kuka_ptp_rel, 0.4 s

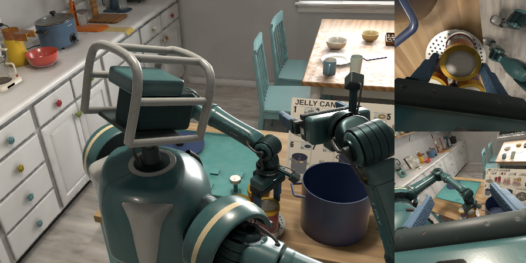R joints 66 64 7 125 -57 78 11, 291 -205 1454, 45 86 -24, 89 -46 1, 110. L joints 92 21 -105 98 -90 76 -8, 429 41 987, 0 0 -100, -100 -8 0, 81. Torso joints 490. Base. Camera -344 -677 1876, 51 69 -51, 78 -63 -8

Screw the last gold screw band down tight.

R: PTP_REL {A1 -0.20, A2 -0.02, A3 0.15, A4 0.08, A5 -0.02, A6 -0.01, A7 -0.02}
L: PTP_REL {A1 -0.12, A2 0.07, A3 0.08, A4 0.04, A5 -0.12, A6 -0.04, A7 46.84}
